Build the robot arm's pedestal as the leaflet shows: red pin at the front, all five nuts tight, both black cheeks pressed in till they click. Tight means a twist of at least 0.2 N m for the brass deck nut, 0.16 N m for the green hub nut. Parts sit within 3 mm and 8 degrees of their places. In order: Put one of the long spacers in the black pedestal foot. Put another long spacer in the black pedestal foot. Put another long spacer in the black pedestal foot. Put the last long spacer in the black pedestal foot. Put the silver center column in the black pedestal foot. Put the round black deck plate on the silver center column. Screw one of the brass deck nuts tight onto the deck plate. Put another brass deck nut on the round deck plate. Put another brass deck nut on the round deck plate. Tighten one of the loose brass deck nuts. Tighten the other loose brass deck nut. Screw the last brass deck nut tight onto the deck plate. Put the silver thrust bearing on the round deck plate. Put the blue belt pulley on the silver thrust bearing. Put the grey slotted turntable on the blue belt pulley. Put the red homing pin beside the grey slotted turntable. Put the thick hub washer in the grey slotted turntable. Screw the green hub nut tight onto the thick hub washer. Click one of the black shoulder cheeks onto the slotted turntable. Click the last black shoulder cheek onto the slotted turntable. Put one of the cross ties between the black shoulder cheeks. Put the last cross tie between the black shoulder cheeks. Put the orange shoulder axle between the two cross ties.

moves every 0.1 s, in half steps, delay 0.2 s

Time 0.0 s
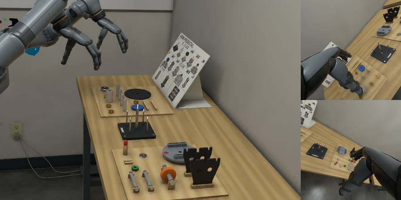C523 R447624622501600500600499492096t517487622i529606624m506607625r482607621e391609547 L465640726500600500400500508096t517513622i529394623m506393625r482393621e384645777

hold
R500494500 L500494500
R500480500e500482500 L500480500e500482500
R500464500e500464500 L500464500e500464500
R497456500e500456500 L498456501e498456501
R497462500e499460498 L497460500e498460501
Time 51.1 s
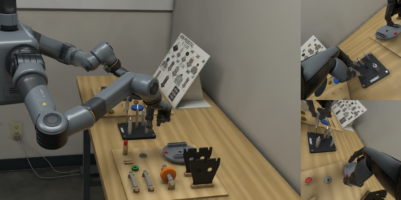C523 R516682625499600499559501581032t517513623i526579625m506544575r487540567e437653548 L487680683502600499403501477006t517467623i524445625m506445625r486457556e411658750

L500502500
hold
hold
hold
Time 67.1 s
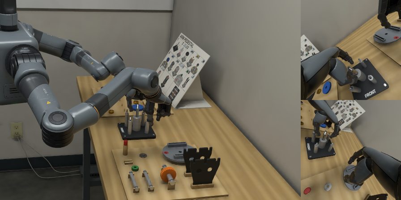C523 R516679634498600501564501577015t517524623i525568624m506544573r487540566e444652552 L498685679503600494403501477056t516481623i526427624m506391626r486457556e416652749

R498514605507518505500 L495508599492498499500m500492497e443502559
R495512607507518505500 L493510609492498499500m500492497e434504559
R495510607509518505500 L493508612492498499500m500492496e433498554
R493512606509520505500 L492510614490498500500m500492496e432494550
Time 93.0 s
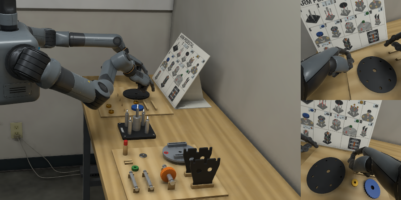C523 R500699755495592539600504502000t535577594i530610621m506541565r487538559e457664648 L493699797507592461406493468000t535423594i530390620m506460565r487463559e383647775

hold
hold
hold
R495500497497498497500 L493500498504502499500
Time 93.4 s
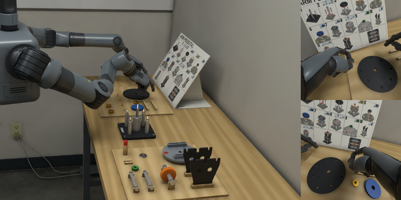C523 R501700756495592539600505502000t535577594i530610621m506541565r487538559e456664649 L493699798507592461406493468000t535423594i530390620m506460565r487463559e383648775

R487502493493496495500 L485502497509502498500
R474502487487492490500 L468502495516504495500
R462502485483488485500 L457502491521508491500
R454508481479486481500 L449506488525510490500
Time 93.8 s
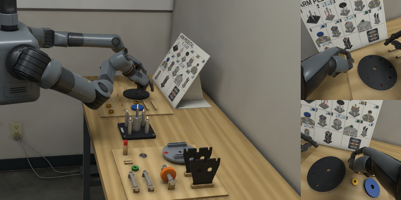C523 R499700755497594535600502504000t535577594i530610621m506541565r487538559e456665648 L490699797507593465405496468000t535423594i530390620m506460565r487463559e377648777

R452514479479486481500 L449512488526510491500
R461524480482488484500e499508493 L457524488522508492500
R470532486486492489500e499506496 L467534491518506493500
R484530493492494493500 L479532494509504495500
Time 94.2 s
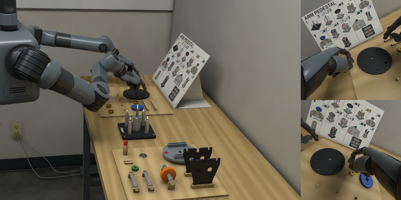C523 R489702751507597521598490514000t535577594i530610621m506541565r487538559e456667646 L480702796512598483403508475000t535423594i530390620m506460565r487463559e362647779

R493522498496498498500 L492524496503502497500
R499512498 Le500498500
hold
L500498500
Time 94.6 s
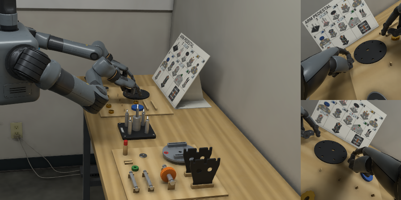C523 R486708749510598516597487518000t535577594i530610621m506541565r487538559e455668646 L476708795515598489403512478000t535423594i530390620m506460565r487463559e358648779

hold
hold
hold
R494508502500498500500 L494508499
R491518505 L493516498
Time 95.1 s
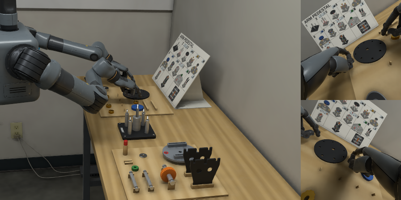C523 R486708749510598516597487518000t535577594i530610621m506541565r487538559e455668646 L476708795515598489403512478000t535423594i530390620m506460565r487463559e358648779

R491522505 L493520498500500503500
R494522505 L496520498
R497516503 L499514496500500500500
hold
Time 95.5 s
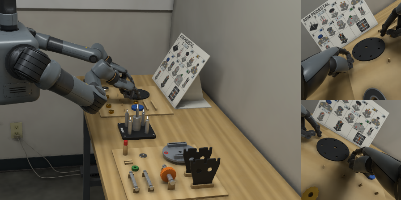C523 R485712750510598516597487519000t535577594i530610621m506541565r487538559e454669647 L475711795514598488403511478000t535423594i530390620m506460565r487463559e358649778

R500500503 L502502496
R498500504 L501502494
R498500507 L502502493
R499500508 L502500493i500501501
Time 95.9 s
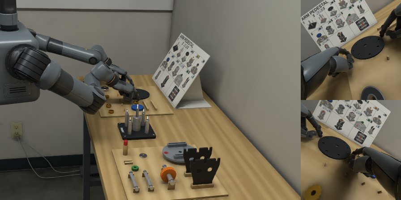C523 R484713750510598516597487519000t535577594i530610621m506541565r487538559e453669647 L475713794514598488403512478000t535423594i530389620m506460565r487463559e358650778

R498500507 L501500492
R498500507
L502502493
hold
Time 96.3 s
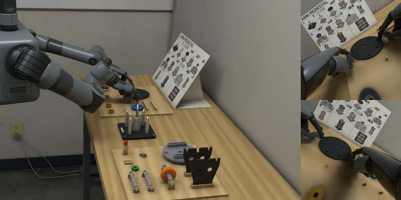C523 R484714751510598516597487518000t535577594i530610621m506541565r487538559e452669649 L475713794515598489403512477000t535423594i530389621m506460565r487463559e358650778

Li500501500
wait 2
R497500505504500502500 L502502490494500499500i500501500
R496498508510506502500 L501500489490496498500
R493498511515510503500 L501500486485490497500
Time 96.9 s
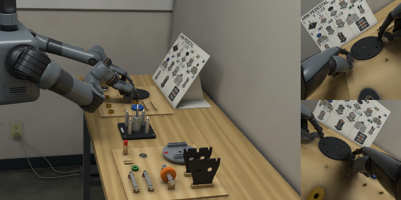C523 R484714752511598516598487517000t535577594i530610621m506541565r487538559e452669649 L475713794515598488404512476000t535423594i530390621m506460565r487463559e358650778

R492498512519514505500 L502498483481486495500
R493494513524516504500 L502494483478486492500i500501500
R493490513525514503500 L503490485477486490500
R495488507521508501500 L502486490480492491500
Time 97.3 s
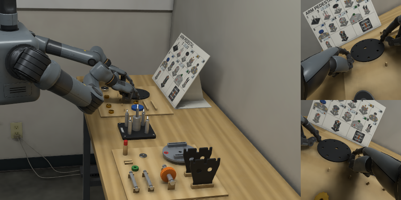C523 R484713754511596527599488505000t535577594i530610620m506541565r487538559e450671649 L475713791519596478407511465000t535423594i530390620m506460565r487463559e356652777

R500486500516502500500 L500486497485498494500i500499500
R502486499508500501500 L500484500492500496500
R502486499e510496497 L500486500
R500488500 L500488500
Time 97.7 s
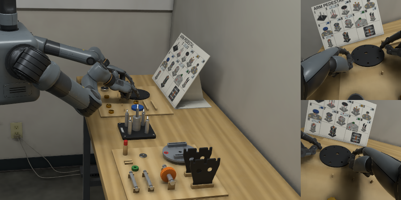C523 R483710755512591539599488498000t535577594i530610621m506541565r487538559e450673646 L476710789525591467409510459000t535423594i530390620m506460565r487463559e354651777

R500494500
hold
hold
hold
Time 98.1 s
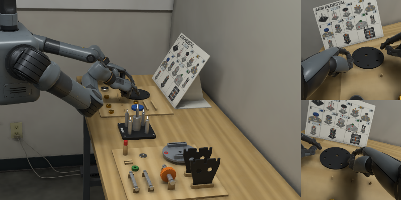C523 R483708756512591540599488498000t535577594i530610621m506541565r487538559e451672646 L476708789526591466409511459000t535423594i530390620m506460565r487463559e354651778

R502502496497498497500 L501500502504502499500
R502504493495498494500 L501502504507502497500
R504508489494496492500 L499506508510504497500
R506510485490494490500 L499510508513506497500
R506512485488494489500 L499510508516506495500
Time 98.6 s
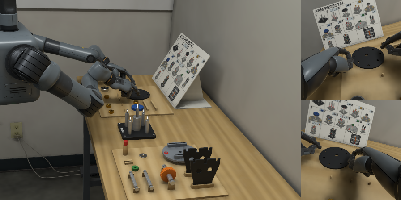C523 R483709755514592538599485500000t535577594i530610621m506541565r487538559e451672646 L476708790527591469409513460000t535423594i530390620m506460565r487463559e354651778

R504512486490494490500 L499512508515506496500
R502516490492496493500 L499516506510504497500
R502520496495498497500 L500520503506502498500
R500518500 L499520498
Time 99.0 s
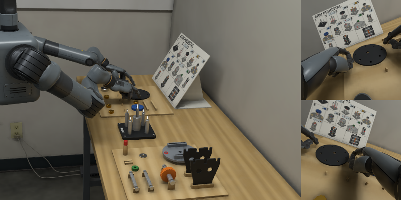C523 R485712751519593531597478506000t535577594i530610621m506541565r487538559e452673644 L476710793528593478408520466000t535423594i530390620m506460565r487463559e354653777

R498516501 L502514499502500499500
R498510501 L500510497
R498506501 L500506497
R498504501 L502504499
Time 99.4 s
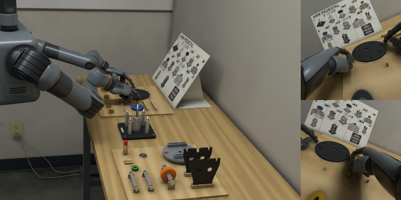C523 R485716751520594529597477507000t535577594i530610621m506541565r487538559e451673645 L476714792529593480408522467000t535423594i530390620m506460565r487463559e354655776

R500504503 L502504499
R501504504 L500502497
R501502507 L501502494
R499502508i500498501 L502502490i500501501
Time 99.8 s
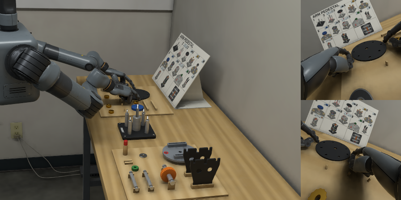C523 R485716752520593530597477506000t535577594i530611620m506541565r487538559e451673645 L476715792530593480408522467000t535423594i530389620m506460565r487463559e354656776

R499502508 L502502490i500502501
R498502507i500497501
R498502507 L504502492i500502501
R498502507i500496501 Li500502501
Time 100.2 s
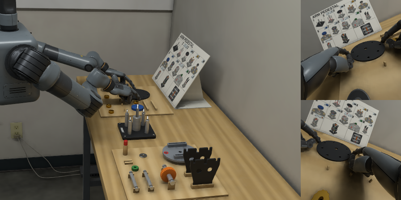C523 R485716753521593530597477505000t535577594i530612620m506541565r487538559e450673647 L476715791530593480408522467000t535423594i530389620m506460565r487463559e353656775

hold
Ri500496502
Ri500495502 Li500502500
hold
Li500503501
Ri499495502 Li500504501
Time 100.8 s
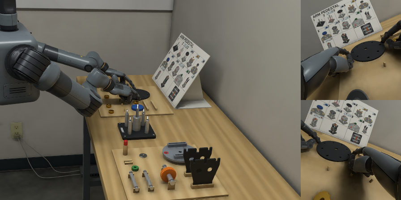C523 R485716753521593530597477505000t535577594i530611620m506541565r487538559e450673647 L476715791530593480409522466000t535423594i530389620m506460565r487463559e353657775

R497504505 L502506493
Ri499494502 L502508493
R497506505 L502510493i500504502
L502510493
hold
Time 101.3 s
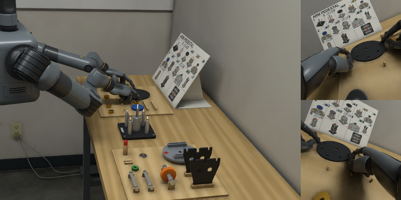C523 R485716753521593530597477505000t535577594i530611620m506541565r487538559e450673647 L476715791530593480409522466000t535423594i530389620m506460565r487463559e353657775

Ri499493503 Li499505502
Li499506502
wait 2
R498506507500496503500i499492503 L502508493i499506502
R496504508 L502506493497504503500
R496502508503496503500 L504504492494504502500i499506503
R496502508505496503500 L504502492494504502500i499507503
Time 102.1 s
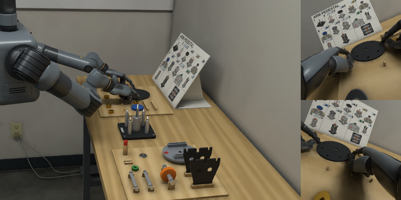C523 R485716753522593530597476504000t535577594i530611620m506541565r487538559e450673647 L476715791531593480409523466000t535423594i530389620m506460565r487463559e353657775

R496500508507494505500 L502500490493504501500
R495500507508494507500 L502502490492504499500e506480508
R495498507509494505500 L502500490490504500500i500505501e506480508
R495498507508494504500i499494502 L501498492490504500500
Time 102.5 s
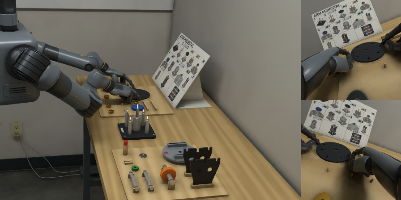C523 R485716753520592534597477503000t535577594i529610621m506541565r487538559e450674645 L477715791531592476409522464000t535423594i529391621m506460565r487463559e354655776

R495496507507496502500 L502496490
R493494508i500495501 L502496490496506498500i500502501
R495494507 L502496490i500502501
R495494507501494502500 L502496490i500501501
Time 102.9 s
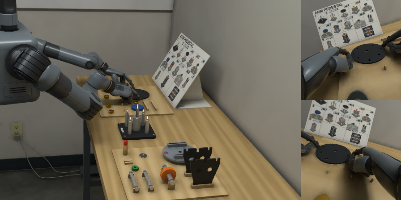C523 R485715753519590539598479502000t535577594i529608622m506541565r487538559e450674644 L476714791532590471409520463000t535423594i529393621m506460565r487463559e354653777

Ri500499500 L504496489500504500500i500501500
R495496507
Li500501500
Ri500499500 Li500501500
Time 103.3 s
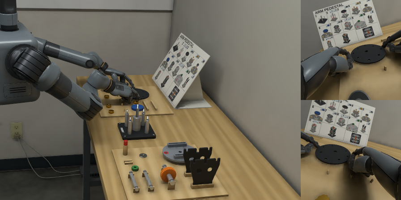C523 R485715753518590540598479502000t535577594i529606622m506541565r487538559e451675643 L476714791532590470409520463000t535423594i529392621m506460565r487463559e354653777

Ri500499500
Li500501501
R495496507
R495494507502496499500
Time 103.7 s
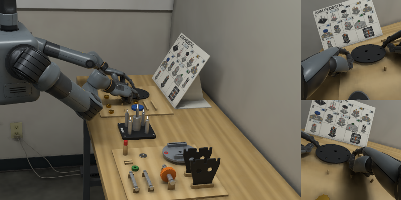C523 R485715753518590540598479502000t535577594i529607621m506541565r487538559e451674643 L476714791532590469409520463000t535423594i529391620m506460565r487463559e354653777

R495492507i500499501 L501496489500502500500
R493490508500498497500 L503492487500500497500i500502500
R493486508500500497500i500499501e505490509 L503488487502500496500i500501500
R495484509502500496500i500501500 L503486487502500496500i500502500
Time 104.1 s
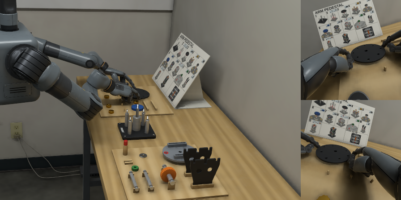C523 R485714754519590540598479501000t535577594i529609621m506541565r487538559e450674644 L476713791532590470410520462000t535423594i530390621m506460565r487463559e353653777

R495484509502500496500 L503486487501500494500i500502501
R495484509500500497500 L503488487499498496500
R495484509500500497500 L504486489500498497500
R495486507500500497500 L504488489
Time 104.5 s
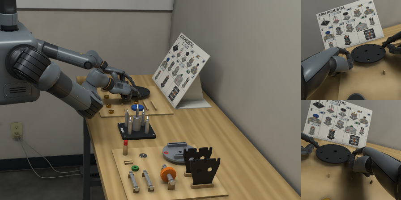C523 R485712754522589540597477498000t535577594i530611620m506541565r487538559e451673646 L476711790536589471411522459000t535423594i530390620m506460565r487463559e351655776

R497490505 L504492489500502497500
Ri500497501
L502496490502504499500
hold
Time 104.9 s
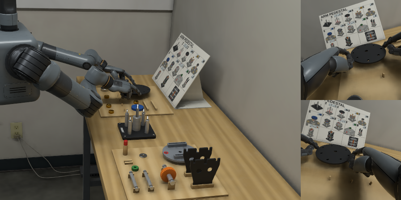C523 R485710755524589540597476495000t535577594i530612620m506541565r487538559e450673646 L477709789537588472413523457000t535423594i530390621m506460565r487463559e350656775

Ri500497501
Ri500497501 L504500492
R495496507i500497501 Li500503501
Ri500497501
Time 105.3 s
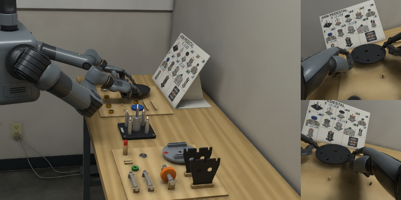C523 R485710755524589540597476495000t535577594i530611620m506541565r487538559e450673646 L477709789537589473413524457000t535423594i530390621m506460565r487463559e350656775

hold
R495496504i500497501 L502498490
R497496500 L504498486
R503496495 L506498479500502500500
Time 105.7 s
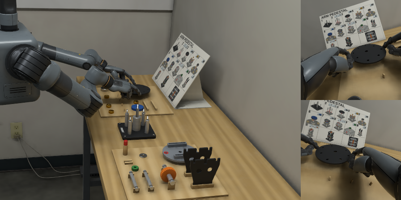C523 R485710755524589540597476495000t535577594i530610620m506541565r487538559e450673646 L477709790537589472413524457000t535423594i529390621m506460565r487463559e350656775

R510496484500492500500 L512498467500500500500
R519496472500490500500 L517498455500498500500
R527494460500488500500 L525496441500496500500
R532494451500486500500e535504435 L528496433500496500500
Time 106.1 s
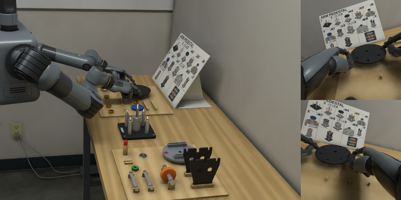C523 R487710751523589540597476497000t535577594i530610620m506541565r487538559e453674641 L478709786537589473413523455000t535423594i529390621m506460565r487463559e351661773

R536496445500484500500e537500429 L532496428502494499500
R536496443500484500500e532498425 L532496425502494499500i500502500
R537496441501486502500e528496426 L532496425500494500500
R539496443501486502500 L532494425500494500500
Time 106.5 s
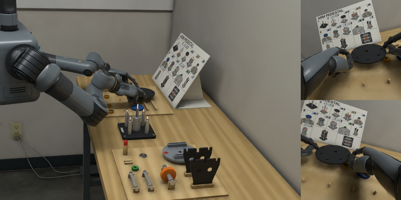C523 R494710739520589541597476504000t535577594i530610620m506541565r487538559e459675626 L483709773539589476417523450000t535423594i529390621m506460565r487463559e354672766

R539498443498486501500i500499501 L531496431501494502500i500500501
R537498444498488501500i500502500 L528498439501492502500i500498500e533528471
R532498454500490500500i500502499 L522498448500492500500e527522476
R525500464500494500500 L517498461500494500500
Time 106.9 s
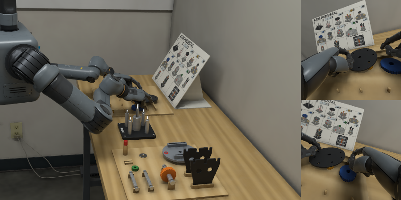C523 R502709727515589543597477513000t535577594i529608621m506541565r487538559e463673611 L490708758539589478419522445000t535423594i529391621m506460565r487463559e361680759

R517504476500496500500 L513504474
R510508487 L507510487500498500500
R503514495 L502516493
R500518497 L499518498
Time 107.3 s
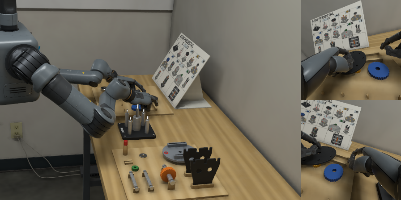C523 R506710720513589544596477517000t535577594i529610620m506541565r487538559e464672605 L493708751540589479422522442000t535423594i530390621m506460565r487463559e364683755

R500516500 L500514500
R500510500 L500508500
hold
L500504500
